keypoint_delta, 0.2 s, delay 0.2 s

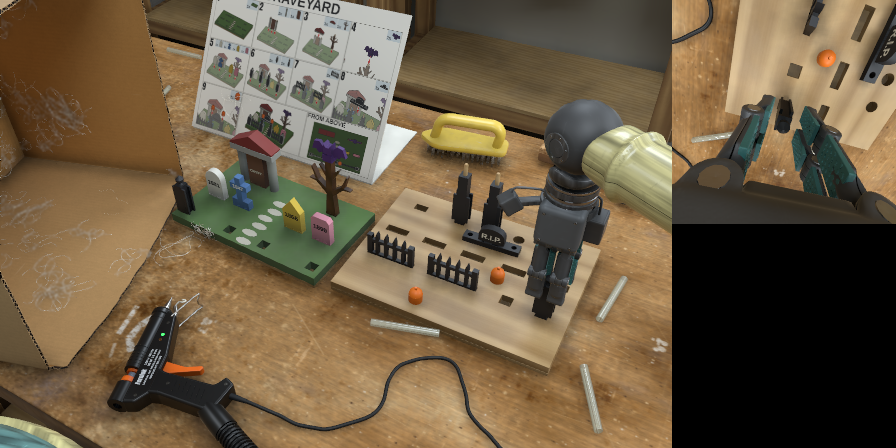R 265 692 664, 0 100 0, 51 0 86, 33. Base. Camera 782, -3 66 75, 100 4 0

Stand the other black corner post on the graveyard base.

R500521499499499501499499501 B500500500
